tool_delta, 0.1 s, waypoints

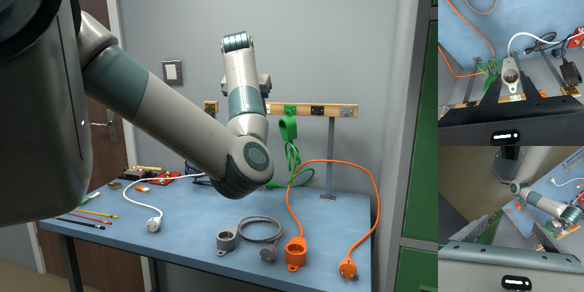R 163 -143 589, 0 100 0, -36 0 93, 128. L 99 213 962, 20 84 50, -91 -3 41, 49. Camera 494, -1 28 96, 100 5 0

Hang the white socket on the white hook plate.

R500500500 L476502497501503498490
